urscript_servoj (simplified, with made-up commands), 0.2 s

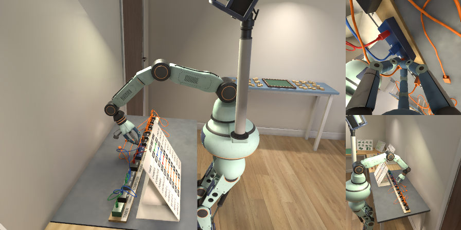R joints -8 64 68 4 77 68, 474 88 71, -55 1 -83, 39 -88 -27, 5, tips 0 -15 147, 0 0 145, -13 9 147. Torso joints 313. Base. Camera 188 1374 843, 6 -91 -41, -100 -8 4
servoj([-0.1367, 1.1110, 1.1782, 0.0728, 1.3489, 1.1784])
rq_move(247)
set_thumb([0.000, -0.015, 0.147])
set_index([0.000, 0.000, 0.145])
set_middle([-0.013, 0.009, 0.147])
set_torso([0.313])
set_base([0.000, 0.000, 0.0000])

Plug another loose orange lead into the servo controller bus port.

servoj([-0.1360, 1.1027, 1.2012, 0.0741, 1.3192, 1.1746])
rq_move(255)
set_thumb([0.000, 0.001, 0.138])
set_index([-0.015, -0.009, 0.133])
set_middle([0.006, -0.004, 0.134])
